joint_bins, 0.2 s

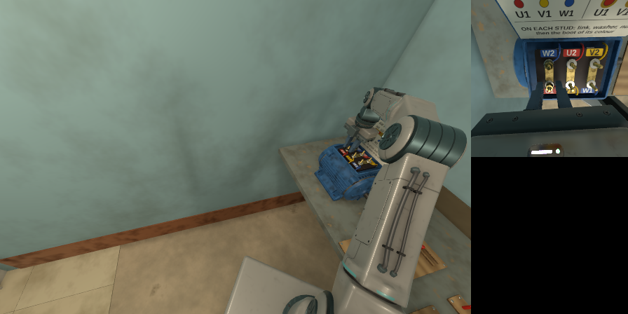R joints 9 49 9 60 -7 71 49, 712 -51 208, 0 0 -100, -76 -65 0, 22. Torso joints 545. Base. Camera -3 181 749, 64 26 -73, 38 -92 0

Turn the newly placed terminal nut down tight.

137 129 145 128 114 129 44 52 128 128 128 128
